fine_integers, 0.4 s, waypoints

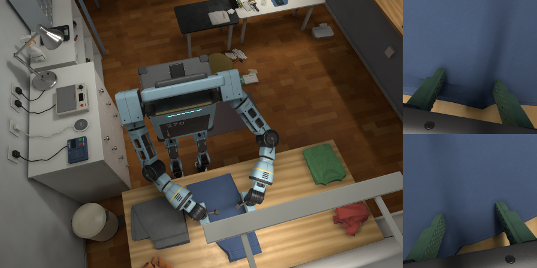R 518 16 802, 0 27 -96, 100 2 0, 70. L 514 220 798, 1 -25 -97, -100 -3 0, 68. Base. Camera 763 -71 2414, -43 10 -90, 24 97 -1
51815,1602,80208,-20527,-20992,-2815,7041,51445,22029,79819,21151,-20581,2741,6768,0,0,0

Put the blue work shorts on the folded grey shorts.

51854,1748,79392,-20528,-20996,-2811,7041,51358,21922,79392,21164,-20572,2723,7067,-5,5,-7
